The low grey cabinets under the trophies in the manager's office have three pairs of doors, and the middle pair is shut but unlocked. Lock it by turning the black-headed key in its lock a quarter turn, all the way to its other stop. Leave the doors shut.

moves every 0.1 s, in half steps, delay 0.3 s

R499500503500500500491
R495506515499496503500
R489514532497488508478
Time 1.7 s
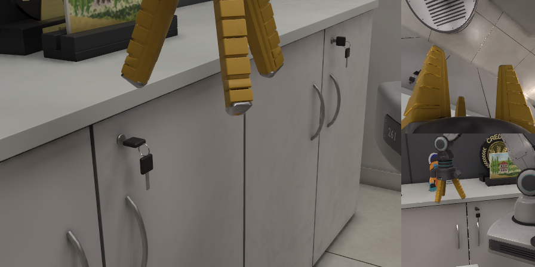C520 R502532358500600500522500402101e549430384

R480524553495482515500
R475530566495478519464
R473532573496476523500
R472532576499474524464
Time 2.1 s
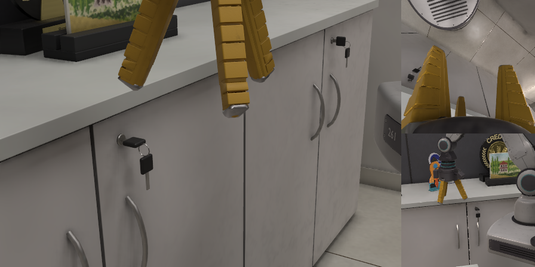C520 R501534363496600498528499404098e549430385

R473534578503474525500
R472534580507476523468
R472532580510476524500
R473532578511478523500
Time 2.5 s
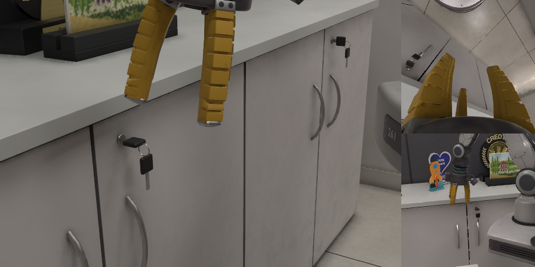C520 R495541377480598495544504410067e548429391

R475532577515478522500
R475530577517478521500
R474530575519480520500
R476530574521480520500
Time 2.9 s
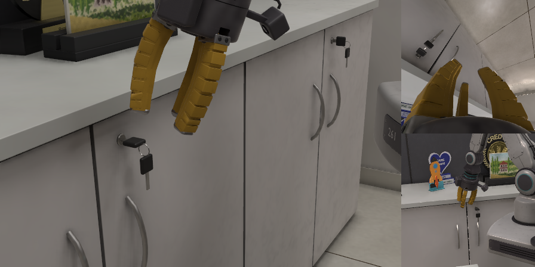C520 R490548393465594497557518420041e542431397

R477530572523480519500
R476528570524482518500
R481524561523484515500
R487518548517488510500
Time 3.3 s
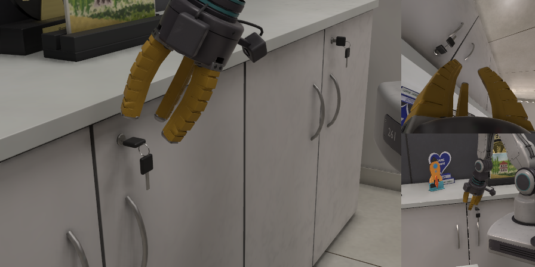C520 R485554405453588502564535432041e534436403

R490512530511494506500
R495506515
hold
hold
